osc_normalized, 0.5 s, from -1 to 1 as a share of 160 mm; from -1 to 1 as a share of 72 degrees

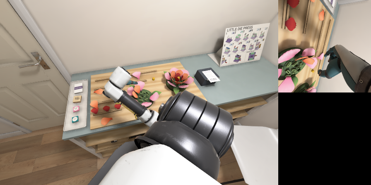R 362 -420 165, -21 -70 -68, 95 1 -30, 36, tips 15 12 124, 15 82 126, 6 43 74, -10 40 66, -21 39 60. Base. Head -53 53. Camera 35 -64 691, 36 -48 -80, -80 -60 0

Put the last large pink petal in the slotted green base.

[0.009, 0.013, 0.002, 0.000, 0.000, 0.000, 0.26, 0.000, 0.000, 0.000, 0.000, 0.000, 0.000, 0.000, 0.000, 0.000, 0.000, 0.000, 0.000, 0.000, 0.000, 0.000, -0.084, -0.130, 0.044, 0.000, 0.000]
